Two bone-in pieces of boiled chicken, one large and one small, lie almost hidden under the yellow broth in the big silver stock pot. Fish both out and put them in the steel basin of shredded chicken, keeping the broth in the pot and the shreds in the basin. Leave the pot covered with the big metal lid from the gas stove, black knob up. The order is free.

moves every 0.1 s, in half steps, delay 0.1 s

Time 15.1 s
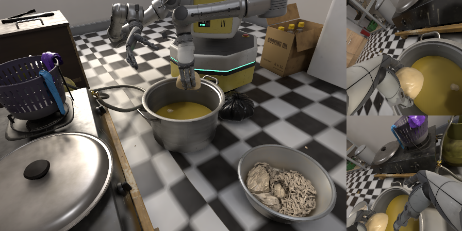C538 R466589482565550443424541449104t509490633i525612635m507613635r489613631e412599585 L511608462519597516507483598083t511496634i526397636m507398635r489403631e589539471

Lt502466497
Lt502466497
Lt502466497
Lt502466497
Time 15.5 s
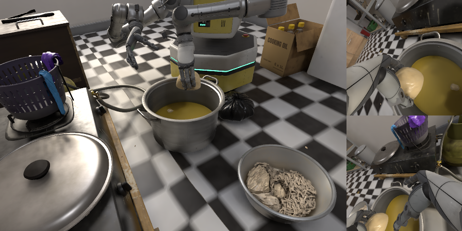C538 R466589482565550443424541449104t509490633i525612635m507613635r489613631e412599585 L511608462519597516507483598083t511496634i526397636m507398635r489403631e589539471

Lt502466497
Lt502466497
Lt502466497
Lt502466497
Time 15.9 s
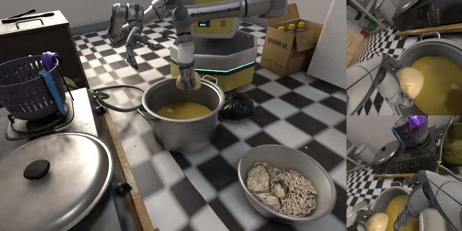C538 R466589482565550443424541449104t509490633i525612635m507613635r489613631e412599585 L511608462519597516507483598083t511496634i526397636m507398635r489403631e589539471

Lt502466497
Lt502466497
Lt502466497
L508496493497502499500t502466497
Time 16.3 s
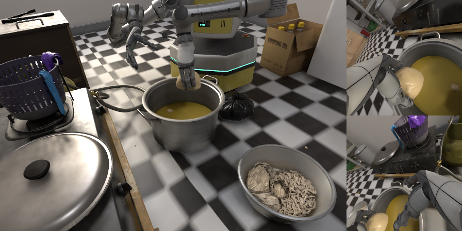C538 R466589482565550443424541449104t509490633i525612635m507613635r489613631e412599585 L511608462519597516507483598083t511496634i526397636m507398635r489403631e589539471

L520496478496504500500t502466497
L536496457493506499500t502466497
L550496438488510500500t502466497
L562496425487512501500t502466497
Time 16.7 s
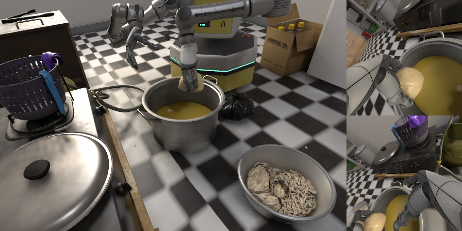C538 R466589482565550443424541449104t509490633i525612635m507613635r489613631e412599585 L515608457519597513509485598083t511496634i526397636m507398635r489403631e593538470

L569498419485514501500t502466497
L571500418484514500500t502466497
L570498416484514500500t502466497
L572498415484514500500t502466497
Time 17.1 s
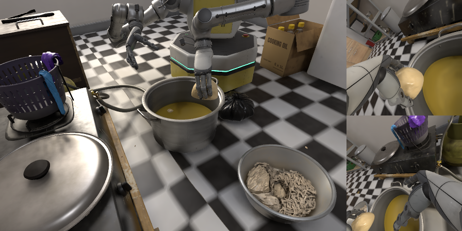C538 R466589482565550443424541449104t509490633i525612635m507613635r489613631e412599585 L528609440520598501519496598083t511496634i526397636m507398635r489403631e608537469

L573500417484514500500t502466497
L574504418485514501500t502466497
L572508419483514502500t502466497
L574512418482514501500t503466497
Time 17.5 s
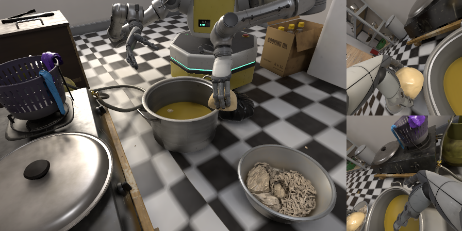C538 R466589482565550443424541449104t509490633i525612635m507613635r489613631e412599585 L543610422519597488529506595083t511496634i526397636m507398635r489403631e623538470

L575516420482514501500t503466497
L577520424484514500500t503466497
L576526426485514501500t503466497
L576528426483514502500t503466497
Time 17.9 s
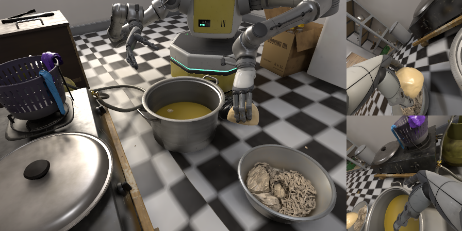C538 R466589482565550443424541449104t509490633i525612635m507613635r489613631e412599585 L558614404518595475539517591083t511496634i526397636m507398635r489403631e636541472

L576530426483514502500t503466497
L578530425482514501500t503466497
L576530426482514501500t503466497
L576532426484514500500t503466497
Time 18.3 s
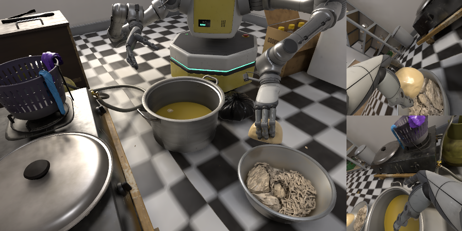C538 R466589482565550443424541449104t509490633i525612635m507613635r489613631e412599585 L574621388514592463548527584083t511496634i526397636m507398635r489403631e645547474

L574538427485514501500t503466497r500503500
L568548433485514501500t503466497m499511500
L558558443485512501500t503466497
L543572458488508502500t503466497
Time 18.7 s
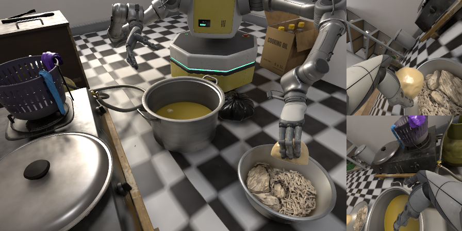C538 R466589482565550443424541449104t509490633i525612635m507613635r489613631e412599585 L589630373510587452556535575083t511496634i526397636m507398635r489403631e647553475

L525582475t503466497
L509584488t503466497
L501580497t503466497
L498570501t503466497
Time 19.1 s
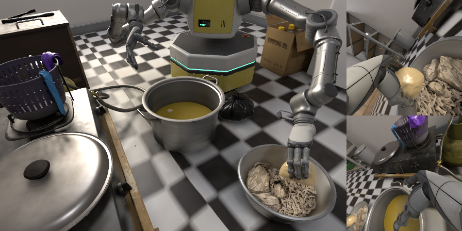C538 R466589482565550443424541449104t509490633i525612635m507613635r489613631e412599585 L595646366507585448559539571083t511496634i526397636m506398636r489403631e641566474

L496558502t503466497
L496544500t503466497
L497532499t503466497
L498520501t503466497
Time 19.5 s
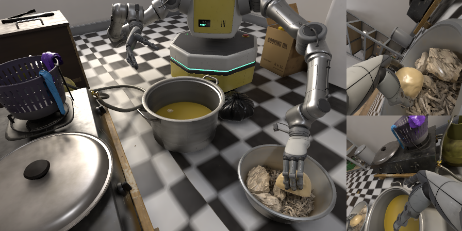C538 R466589482565550443424541449104t509490633i525612635m507613635r489613631e412599585 L595660366507585448559539571083t511496634i526397636m506398636r489403631e636578475

Lt503466497
Lt503466497
Lt503466497
Lt503466497
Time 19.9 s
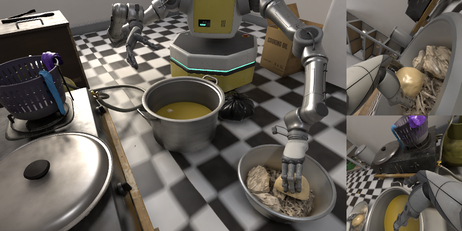C538 R466589482565550443424541449104t509490633i525612635m507613635r489613631e412599585 L595663366507585448558539571083t511496634i526397636m506398636r488403631e634580475

L498498501t503466497
Lt503466497
Lt503466497
Lt503466497
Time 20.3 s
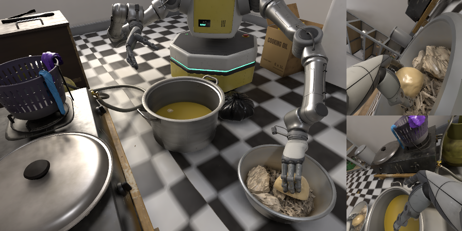C538 R466589482565550443424541449104t509490633i525612635m507613635r489613631e412599585 L595663366507585448558539571083t511496634i526397636m506398636r488403631e634580475

Lt503466497
Lt503466497i497520500
Lt503466497
Lt503466497
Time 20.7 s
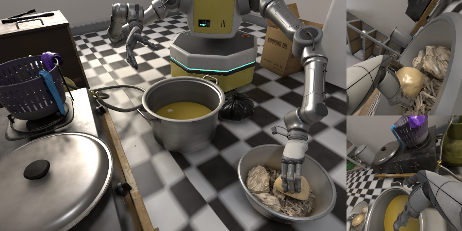C538 R466589482565550443424541449104t509490633i525612635m507613635r489613631e412599585 L595663366507585448558539571083t511496634i526397636m506398636r488403631e634580475

Lt502466497m501511499
Lt502466497
Lt502466497
Lt502466497i498520501
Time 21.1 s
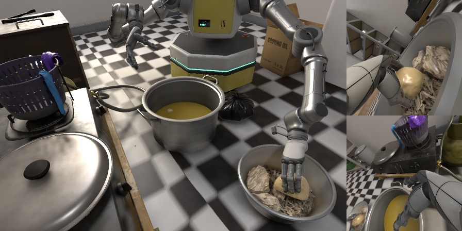C538 R466589482565550443424541449104t509490633i525612635m507613635r489613631e412599585 L595663366507585448558539571083t511496634i525397635m506398635r488404631e634580475

Lt502468498i498519501
L500500500t501484500i499509501m500505500r500501500
Lt500499500i499500500m499500500r500499500
Lt500501500i500499500m500499500
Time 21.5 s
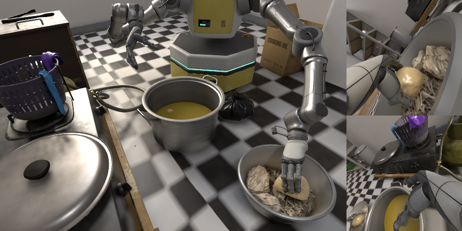C538 R466589482565550443424541449104t509490633i525612635m507613635r489613631e412599585 L595663366507585448558539571083t511497634i525397635m506398635r488404631e634580475

Lr500499500
Lt500499500i500499500m501499500r500499500
Lt500500501i500498500m500498500r500498500
Lt499504500i500495500m500494500r500494500
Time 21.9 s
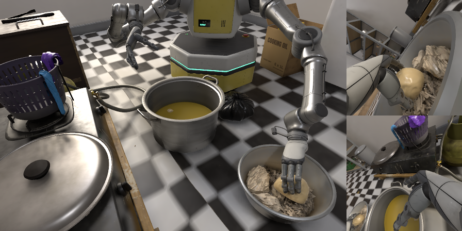C538 R466589482565550443424541449104t509490633i525612635m507613635r489613631e412599585 L595663366507585448558539571088t510500634i525395635m506396635r488402631e633580475

Lt499509499i500494500m500492500r500488500
Lt499510498m500493500
Lt499506499i499498500r500492500
hold
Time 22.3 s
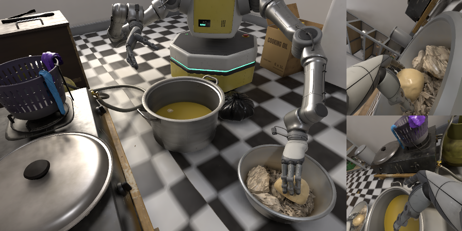C538 R466589482565550443424541449104t509490633i525612635m507613635r489613631e412599585 L595663366507585447558539571104t509508633i526388635m506388636r488391631e634580475

hold
L501484502
L501464502
L501438502
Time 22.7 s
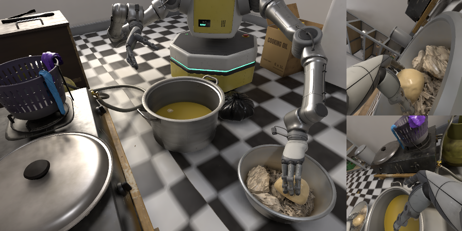C538 R466589482565550443424541449104t509490633i525612635m507613635r489613631e412599585 L595662366507585448558539571104t509510633i525389635m506387636r488387631e634580475

L499420503
L495410507
L487410514
L478416526501510497500
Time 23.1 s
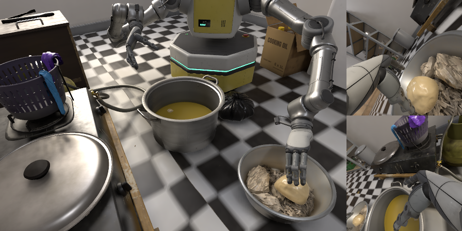C538 R466589482565550443424541449104t509490633i525612635m507613635r489613631e412599585 L595647366507585447558539571104t509510633i525389635m506387636r488387631e642569475

L467426539502522495500
L453438551502530492500
L443450563502534492500
L436458571503538489500
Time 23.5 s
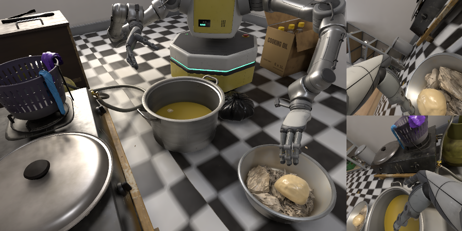C538 R466589482565550443424541449104t509490633i525612635m507613635r489613631e412599585 L588632373504584446568537563104t509510633i524389635m506387636r488387631e647553475

L433462573503538489500
L433460573504538491500
L434462575504538491500
L433460573503538489500
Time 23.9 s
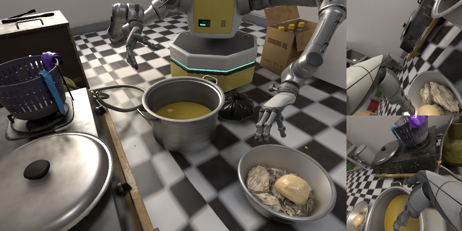C538 R466589482565550443424541449104t509490633i525612635m507613635r489613631e412599585 L574623388495585447585531543104t509510633i524389635m506387636r488387631e644536475

L430462572503538489500
L430464572504538491500
L431468574504538491500
L429472575503538489500
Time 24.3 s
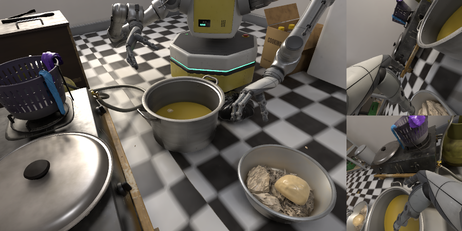C538 R466589482565550443424541449104t509490633i525612635m507613635r489613631e412599585 L559616403487586450595525518104t509510633i524389635m506387636r488387631e634520476

L429474575503538489500
L430480577503536489500
L430484577503536489500
L429488578503538489500
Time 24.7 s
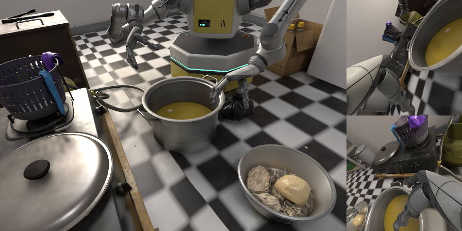C538 R466589482565550443424541449104t509490633i525612635m507613635r489613631e412599585 L545611419481588456598517493104t509510633i524389635m506387636r488387631e622509479

L430490577501538490500
L430494580501538490500
L430496580501538490500
L430496580503538489500
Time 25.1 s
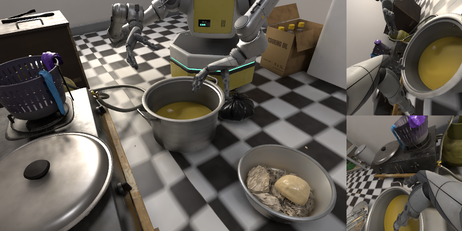C538 R466589482565550443424541449104t509490633i525612635m507613635r489613631e412599585 L530609435477590462594510467104t509510633i524389635m506387636r488387631e607502481

L431496579503536489500e413484520
L430496577502536492500e414488522
L430498577502536492500e417496523
L436508571501536490500
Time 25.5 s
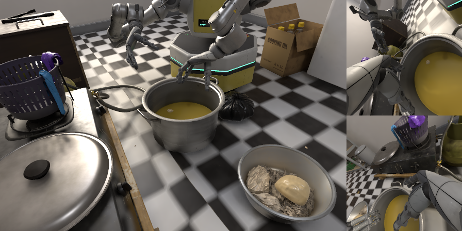C538 R466589482565550443424541449104t509490633i525612635m507613635r489613631e412599585 L515609452474592470582504443104t509510633i524389635m506387636r488387631e590498486

L444520560501536490500
L454540550502528495500
L465560540501514497500
L474574528
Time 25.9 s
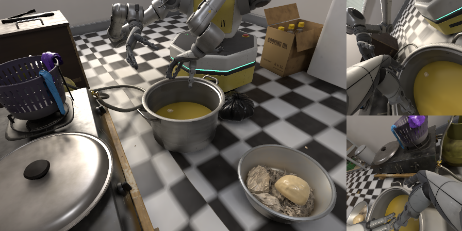C538 R466589482565550443424541449104t509490633i525612635m507613635r489613631e412599585 L503613466474594477566500425104t509510633i524389635m506387636r488387631e576501489

L484576516500502500500
L495564507
L500546504
L500524500
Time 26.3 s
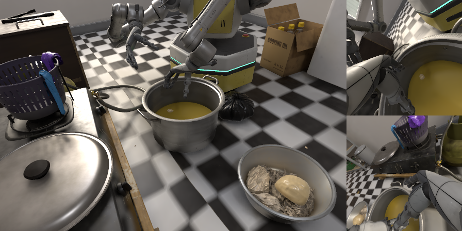C538 R466589482565550443424541450104t509490633i525612635m507613635r489613631e412599585 L499629470474594478564500423104t509510633i524389635m506387636r488387631e570512485

hold
hold
hold
hold
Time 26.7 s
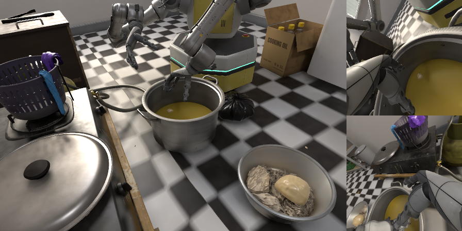C538 R466589482565550443424541449104t509490633i525612635m507613635r489613631e412599585 L499632470474594478564500423104t509510633i524389635m506387636r488387631e570515484

L496516505t501495501i501500500m500502500r501502500
L491534509t501492501i500504500m500506500r501506500
L488548511i500507500m500509500r500509500
L488552511t501496500i500507499m500510500r500505500
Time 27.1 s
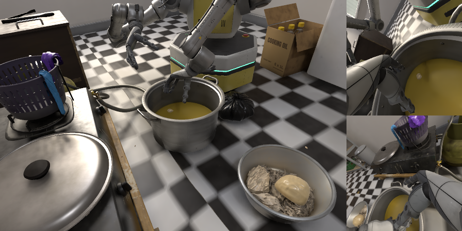C538 R466589482565550443424541449104t509490633i525612635m507613635r489613631e412599585 L498636471474594478564500423098t509505634i525392636m506390635r489390631e569518484

L488554511t501496500i500505499m500505500r500505500
L486554512t501496500i500500499m500504500r500505500
L488554511t500499500m501500500r500504500
L489556513t500496501i500503500m500502500
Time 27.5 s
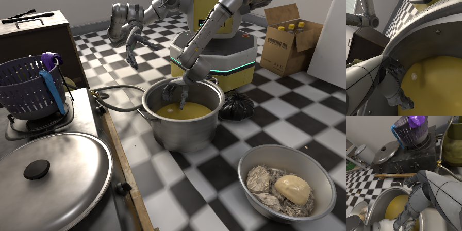C538 R466589482565550443424541449104t509490633i525612635m507613635r489613631e412599585 L496647473474594478564500423084t510499634i525399636m506399635r489398631e565528482

L490552508t500499500i500501500m500501500
L496550505t500497500i500501500
L502546499t500493500i500503500m500502500
L505544497t500501500i501500500m501500500
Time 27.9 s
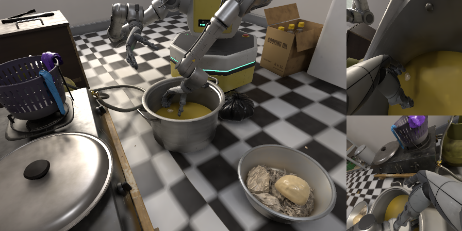C538 R466589482565550443424541449104t509490633i525612635m507613635r489613631e412599585 L494659474474594478564500423081t511497634i525400636m506400635r489400631e563538481

L506542494m500499500
L506540494i500499500m500499500
L506534494
L505528493
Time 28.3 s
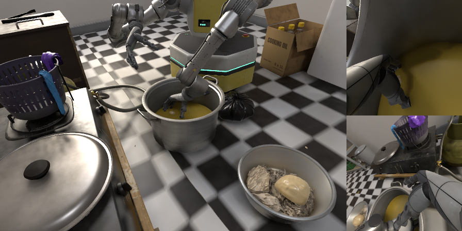C538 R466589482565550443424541449104t509490633i525612635m507613635r489613631e412599585 L495668474474594478564500423081t511497634i525401636m506400635r489400631e563547480

L503516496
hold
hold
hold
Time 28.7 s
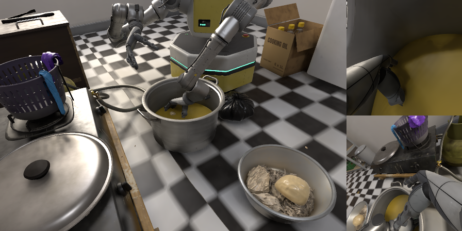C538 R466589482565550443424541449104t509490633i525612635m507613635r489613631e412599585 L495672473474594478564500423081t511497634i525401636m506400635r489400631e563551480

Lt500499500i500503500m500503500r500504500
Lt500497500i500505500m500505500r500505500
Lm500505500r500505500
Lt501497500i500505500m500505500r500505500
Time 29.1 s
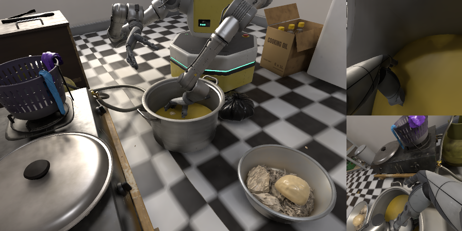C538 R466589482565550443424541449104t509490633i525612635m507613635r489613631e412599585 L495672473474594478564500423078t511496634i525403635m506403635r489403631e563551480

Lt500497500i500505500m500505500r500505500
Lt501497500i500505500m500505500r500505500
Lt501497500i500505500m500505500r500505500
Lt501497500i500505500m500505500r500505500
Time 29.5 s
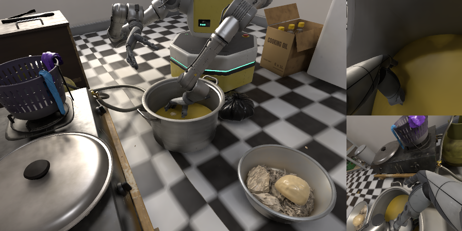C538 R466589482565550443424541449104t509490633i525612635m507613635r489613631e412599585 L495672473474594478564500423068t511493634i525410635m506409635r489409631e563551480

Lt501496500i500505500m500505500r500505500
Lt501496500i500505500m500505500r500505500
Lt501496500i500505500m500505500r500505500
Lt501495500i500505500m500505500r500505500
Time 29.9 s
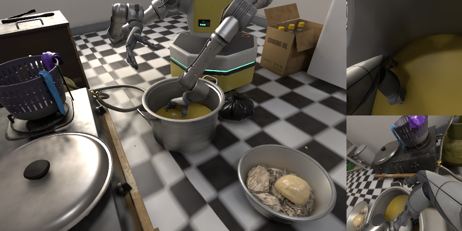C538 R466589482565550443424541449104t509490633i525612635m507613635r489613631e412599585 L495672473474594478564500423057t512489634i525416636m506415636r489416631e563551480

Lt501495500i500505500m500505500r500505500
Lt501495500i500505500m500505500r500505500
Lt500500499i500505500m500501500r500505500
Lt500501500i500505500r500505500
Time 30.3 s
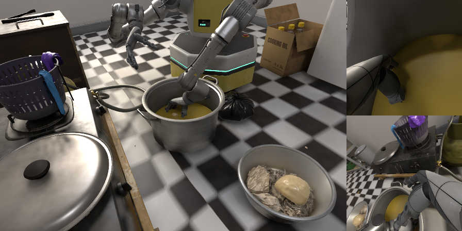C538 R466589482565550443424541449104t509490633i525612635m507613635r489613631e412599585 L495672473474594478564500423047t513484634i525422636m506421636r489422631e563551480

Lt501492499i500504499m500503499r500501500
Lt502478497i499509497m500507498r500503499
Lt503466493i499515495m500510497r500505499
Lt503465491i498518495m500511497r500505499
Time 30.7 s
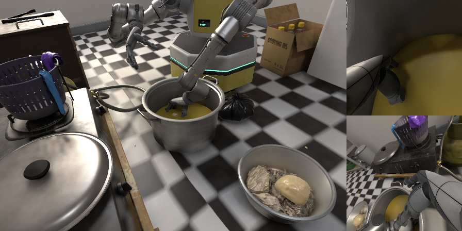C538 R466589482565550443424541449104t509490633i525612635m507613635r489613631e412599585 L495672473474594478564500423043t513483634i525425635m506423635r489424631e563551480

Lt503466491
Lt503466491i498518495m500511497r500505499
L502488499t503466491i498519495
L504470498t503466491i498520495m500512497
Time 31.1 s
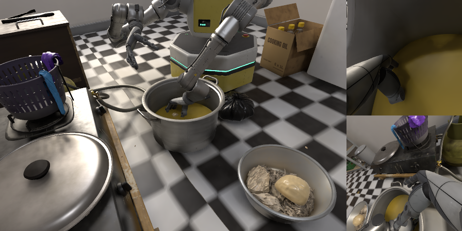C538 R466589482565550443424541449104t509490633i525612635m507613635r489613631e412599585 L495672473474594478564500423040t514480634i525426635m506423635r489425631e563551480

L504450498t503465490i498520494
L505436497t504465490i498521494m500513496
L507428496t504464490
L506426494t504464490
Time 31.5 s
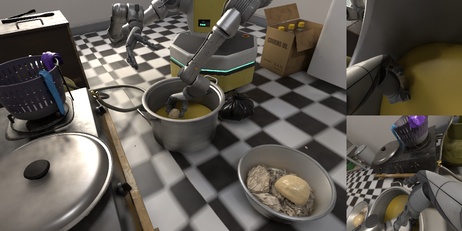C538 R466589482565550443424541449104t509490633i525612635m507613635r489613631e412599585 L496663472474594478564500423039t514480634i524426636m507424636r489425631e565542480

L506422494t504464489m499513496
L509414495t504464489
L509404495t504464489e510420518
L511396494t504464490e510416522
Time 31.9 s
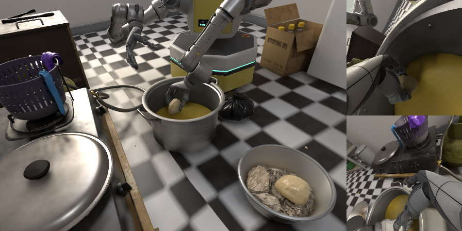C538 R466589482565550443424541449104t509490633i525612635m507613635r489613631e412599585 L497647471474594478564500423039t514480634i524426636m506424636r489425631e567528481

L511394494t504464490e513418525
L510392492t504464490e515420528
L508398493t504464489e515426531
L507406496t504464489e514436529
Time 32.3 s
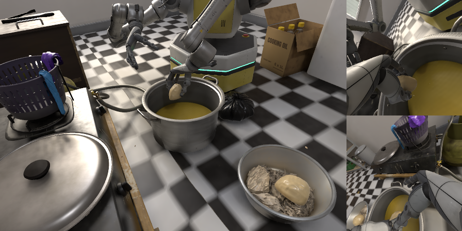C538 R466589482565550443424541449104t509490633i525612635m507613635r489613631e412599585 L499626470474594478564500423039t514480634i524426636m506424636r489425631e571509486

L507424496t504464489e511452524
L505446497t504464490e508468518
L504468498t504464490r500505499e503484510
Lt504464490e499496503
